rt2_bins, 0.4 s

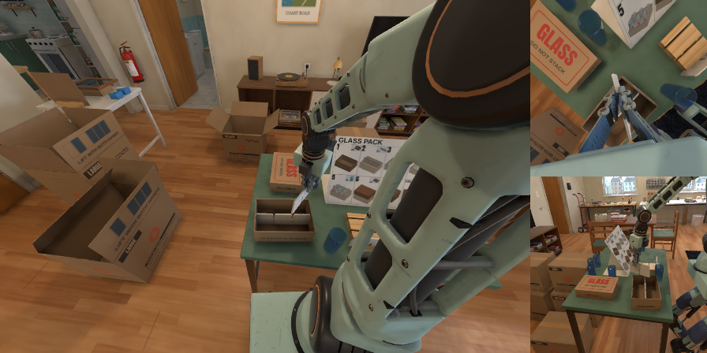R 423 -34 177, 14 -10 -98, -62 -78 0, 4. Base. Camera 1 133 667, 70 -2 -72, -3 -100 0

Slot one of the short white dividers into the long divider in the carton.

0 115 191 136 126 124 185 255 128 128 128
